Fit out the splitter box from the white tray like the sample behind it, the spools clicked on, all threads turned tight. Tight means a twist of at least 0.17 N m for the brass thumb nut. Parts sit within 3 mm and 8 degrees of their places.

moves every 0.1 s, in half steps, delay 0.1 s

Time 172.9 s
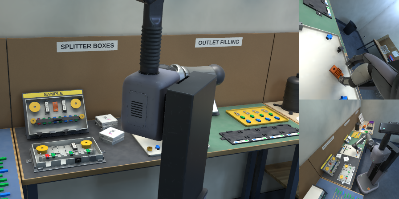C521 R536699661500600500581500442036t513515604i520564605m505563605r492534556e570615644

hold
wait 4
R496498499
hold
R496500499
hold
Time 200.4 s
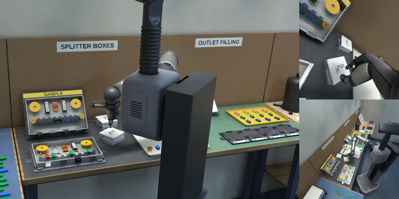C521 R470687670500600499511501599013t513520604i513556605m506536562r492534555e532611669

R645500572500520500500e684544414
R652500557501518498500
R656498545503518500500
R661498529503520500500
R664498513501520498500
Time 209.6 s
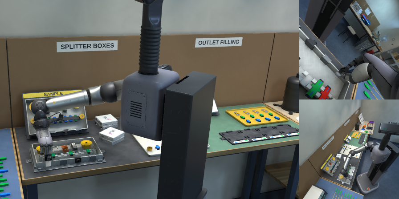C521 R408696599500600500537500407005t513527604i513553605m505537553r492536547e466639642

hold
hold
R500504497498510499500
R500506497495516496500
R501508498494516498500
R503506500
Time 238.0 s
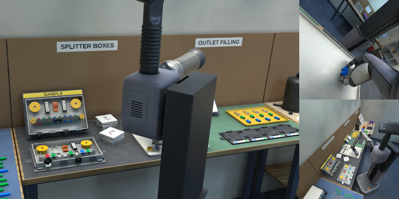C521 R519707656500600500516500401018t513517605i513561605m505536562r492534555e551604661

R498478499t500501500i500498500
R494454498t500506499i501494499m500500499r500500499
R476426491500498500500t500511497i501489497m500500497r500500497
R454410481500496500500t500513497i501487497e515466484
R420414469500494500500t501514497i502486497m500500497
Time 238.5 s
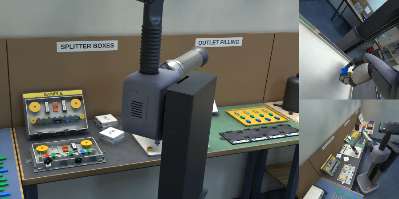C521 R517699655500600500517500401016t513519604i513559605m505536561r492534553e554600659

R392432460500492500500i502487497m500500497r500500498
R371458453500490500500r500500498
R361480450500490500500m500500497r500500498
R358492448500490500500
R356496446500490500500m500500497r500500498
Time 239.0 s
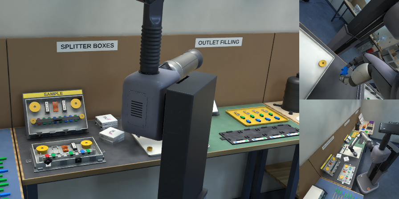C521 R490688645500600500524500403016t513519605i513559605m505536556r492534550e545608665

R356498446500490500500
R354498445500490500500e376592521
R356498446500490500500m500501499r500501498e370584509
R357500445500490500500
R357500445499490502500
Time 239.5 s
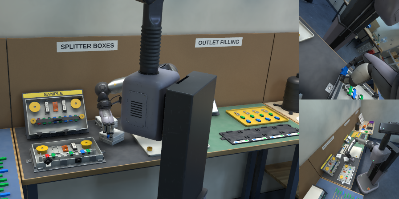C521 R459688635501600500531500405016t513519605i513559605m505537553r492535548e518627669

R359504446500490503500
R373522450502492501500m500501499r500501499
R393542458502494501500
R428556471
R461554484
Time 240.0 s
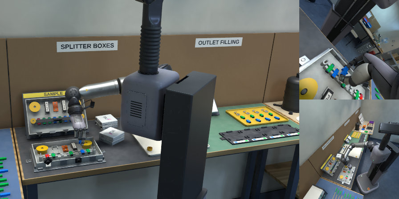C521 R433693626501600500536500407017t513519605i513559605m505538553r492536546e492636662

R488540493502498501500
R498524496
R500512497
hold
hold
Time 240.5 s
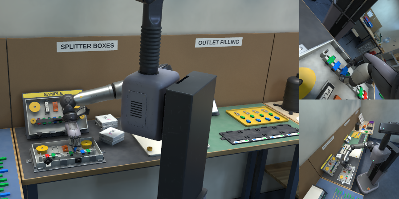C521 R431699625500600500537500407017t513519605i513559605m505538552r492536546e489638660

hold
hold
Rt502514497
hold
R502498497
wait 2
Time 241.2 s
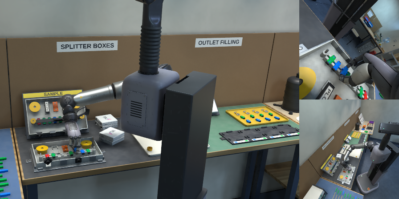C521 R432699625500600500537500407017t513519605i513559605m505538552r492536546e490638660

hold
R501504496498498499500
R501506496497496498500
R502508497
R502506497
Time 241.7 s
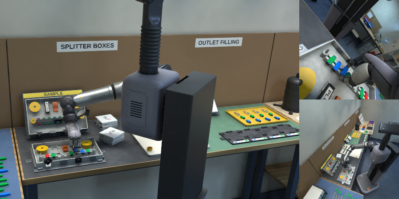C521 R432700625501600499538499408017t513519605i513559605m505538552r492536546e489639660

R501504498e501510496
R498502499
R497502498
R497500495
R499500494
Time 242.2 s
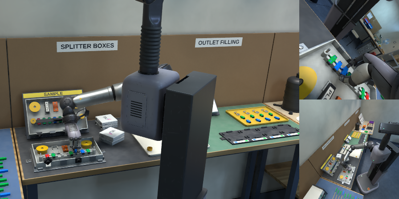C521 R432701625501600499539498408017t514519605i513559605m505538552r492536546e489640659

R502500494
R505500497
R504500498
R503500500
R498500499
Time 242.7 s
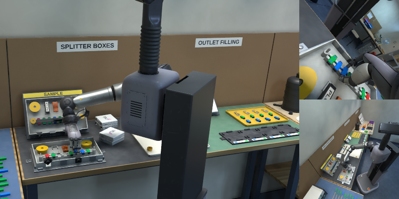C521 R432701625501600499539499408017t514519605i513558605m505538552r492536546e489640659

hold
R498500496
R499500494
R502500494
R502500497
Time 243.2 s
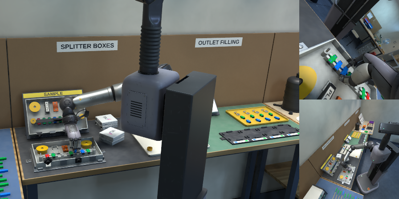C521 R432702625501600499539499408017t514518605i513558605m505538552r492536546e489640659

hold
R501502498
hold
hold
hold
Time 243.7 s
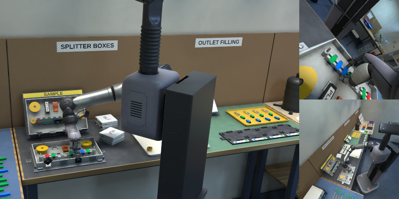C521 R432702625501600499539498408017t514519605i513558605m505538552r492536546e489640659

R500502497
R500504497t501511498i501491498
Rt500504499i500497499
R500502497t500499500i500501500
Rt500498500i500502500
Rt500497500i500503500
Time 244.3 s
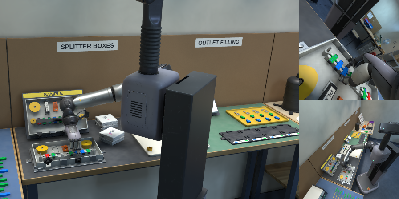C521 R432703625501600499539498408020t514517605i513560605m505538552r492536546e489640659

Rt500496500i500504500
R501500498t499496500i500505500m500499504r500499504
Rm500500505r500498506
Rt499499500m500500505r500498507
R500488497m500500505
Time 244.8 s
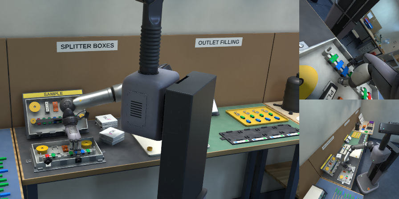C521 R432703625501600499539498408026t513513605i513565605m505538557r492534552e489640659

R500472497m500499504r500500503
R500450497m500499504r500500502
R500432497
R500428497
R501438498502500501500
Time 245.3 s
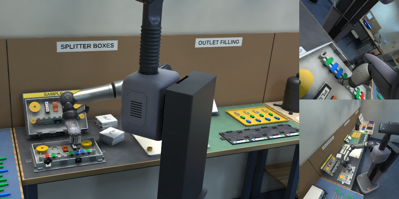C521 R432693625501600499539499408026t513513605i513566605m505537562r492534555e490636661

R501456498
R501476498502500501500
R500490497
hold
hold
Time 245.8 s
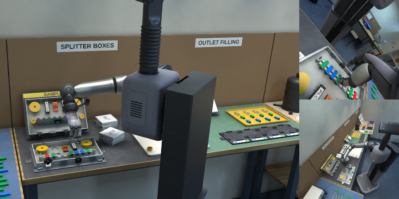C521 R432688625500600500539500408026t513513605i513566605m505537562r492534555e490634662

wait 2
B500496500
B499484498
B497469496
B496456494
B496448494
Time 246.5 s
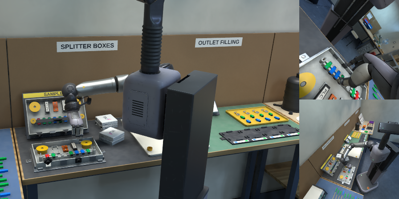C521 R436688632501600500538500408026t513513605i513566605m505537562r492534555e498634673

B496447494
B496453494
B497465495
B499480497
hold
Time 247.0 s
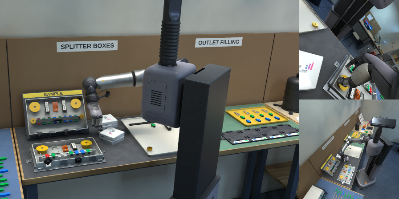C521 R452688656500600499536499407026t513513605i513566605m505537562r492534555e511634692

hold
hold
hold
hold
hold
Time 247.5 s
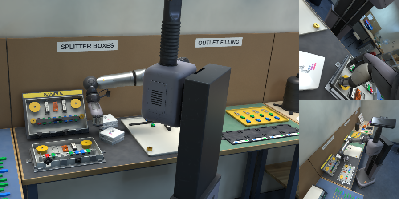C521 R451688656500600500536500407026t513513605i513566605m505537562r492534555e511634692

hold
hold
R519496508
R544496522
R578496544500498500500
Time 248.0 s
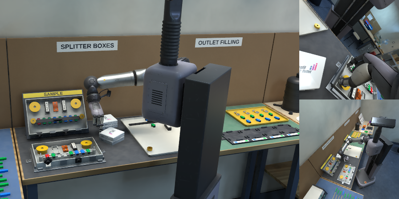C521 R453687657500600500536500407026t513513605i513566605m505537562r492534555e514633693

R602496561
R620498578
R627498588500498500500
R626498598500496500500
R624498604
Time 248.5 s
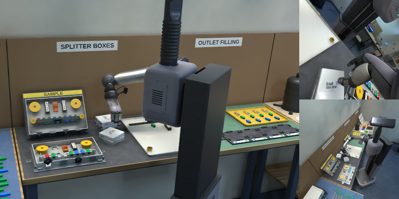C521 R476687672499600500537500407026t513513605i513566605m505537562r492534555e538625698

R618498609
R613500615501498498500
R606500620501496498500
R599504623
R587520618
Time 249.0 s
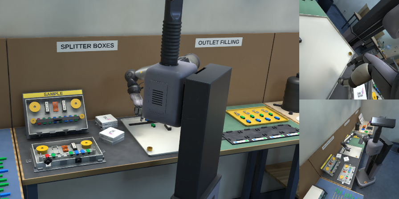C521 R501687697499600500539500408026t513513605i513566605m505537562r492534555e554616697

R572542606501498498500
R550556576
R528558545e480528502
R511544519e487524500
R503526505
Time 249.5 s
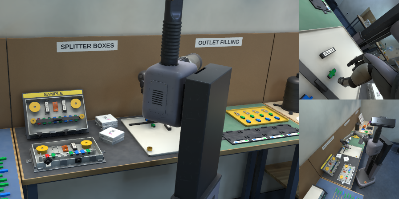C521 R513697715500600499540500408026t513513605i513566605m505537562r492534555e553619697

R500512500
hold
hold
hold
hold
R500498497
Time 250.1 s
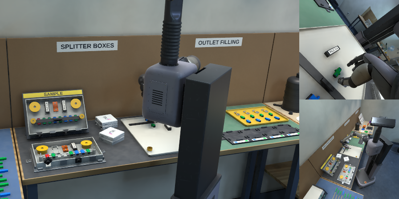C521 R513699715500600500540500408026t513513605i513566605m505537562r492534555e552620697

R501500498
R504504501500498500500
R508512503
R508522503
R504528501
R501532498
R500528497
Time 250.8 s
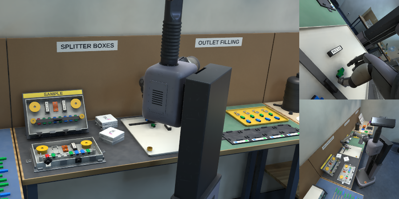C521 R515703716500600500541500409026t513513605i513566605m505537562r492534555e551622697

R500522497
Rt500506500i500495500
hold
R498500499i500495500
Rt500505500i500495500
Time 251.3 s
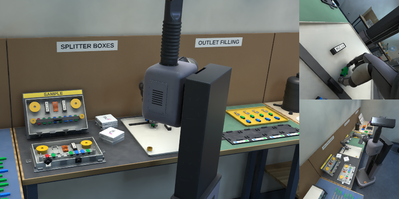C521 R515707716500600500541500409020t513517605i513562605m505537562r492534555e550623697

R498488499t500505500i500495500
R500464497t500502500i500499500
R488434486500490500500t500506499i500494499m500500499r500500499
R468408467500472500500t501511497i501489497m500500497r500500498
R444404442500450500500t501513496i502487496r500500497
